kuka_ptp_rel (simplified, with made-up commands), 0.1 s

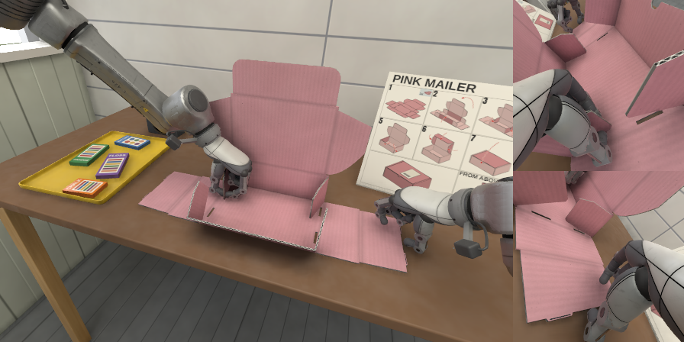R joints 40 66 -81 79 -9 16 64, 627 -350 10, 23 9 -97, 56 80 20, 26, tips 15 21 123, 17 80 124, 7 47 80, -11 43 71. L joints 76 31 -118 71 -26 17 103, 605 17 2, -1 5 -100, -18 98 5, 1, tips 16 -30 120, 22 -45 117, 7 -48 68, -11 -47 60. Torso joints 800. Base. Camera 122 -235 411, 79 31 -52, 38 -92 3

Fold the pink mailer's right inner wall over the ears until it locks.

R: PTP_REL {A1 0.01, A2 -0.13, A3 -0.05, A4 0.17, A5 -0.04, A6 -0.30, A7 0.05}
R: GRIP(26.7)
R: SET_thumb({thumb_x 0.2, thumb_y -1.3, thumb_z -0.6})
L: GRIP(0.0)
